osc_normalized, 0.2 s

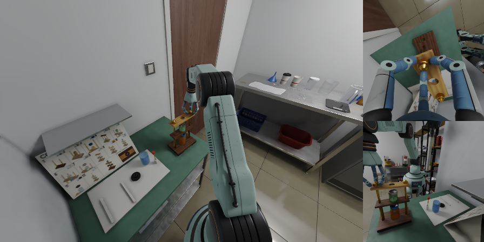R 512 -348 291, 0 0 -100, -63 78 0, 32, tips 0 -25 147, 21 12 146, -21 12 147. Base. Camera 33 154 781, 58 -51 -64, -66 -75 0

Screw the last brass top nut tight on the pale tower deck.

[0.000, -0.001, 0.003, -0.001, 0.003, 0.097, 0.55, 0.000, 0.000, 0.000, 0.000, 0.000, 0.000, 0.000, 0.000, 0.000, 0.000, 0.000, 0.000]
